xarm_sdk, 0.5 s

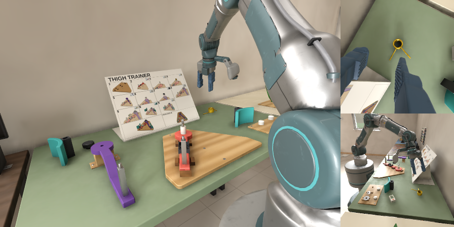R 745 -191 156, 33 -19 -93, -83 -52 -19, 51. Base. Camera -110 261 321, 93 -24 -29, -27 -96 -7
arm.set_servo_cartesian([744.6, -191.3, 155.7, -168.2, -19.1, -62.2])
arm.set_gripper_position(483)
base.move(0.0, 0.0, 0.0)

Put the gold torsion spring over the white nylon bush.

arm.set_servo_cartesian([790.9, -247.4, 70.6, -179.8, -22.2, -35.4])
base.move(0.0, 0.2, 0.0)
